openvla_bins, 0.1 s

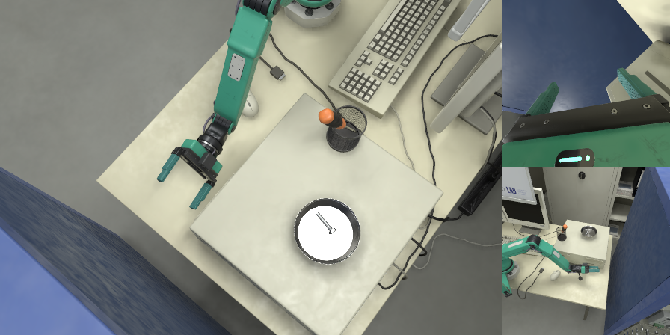R -177 58 1202, -50 80 -33, 58 59 57, 110. Camera 1289, -2 -30 -96

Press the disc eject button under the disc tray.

128 128 128 128 128 128 255
